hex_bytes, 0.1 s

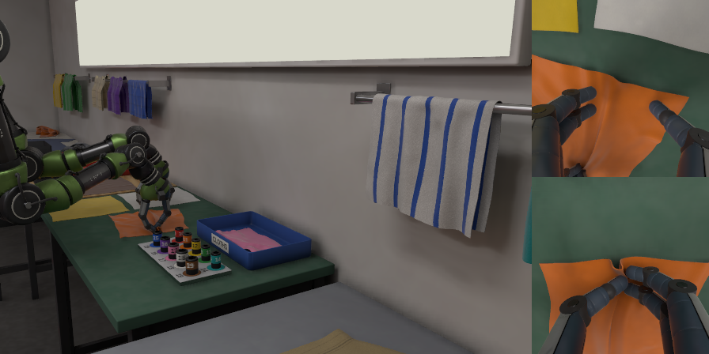R -333 470 1450, -1 100 0, -85 0 -53, 0, tips 0 0 143, 12 15 145, -12 10 146. L -382 451 1643, -9 99 -6, 83 10 55, 64, tips 0 44 146, 12 -37 147, -12 -37 146. Base. Camera 487, 0 21 98, 100 0 0

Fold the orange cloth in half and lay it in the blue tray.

800800800800800800FFF8008008008008008008008008008097B38077EB7FB7FF88E800800800800800800800800800800800800
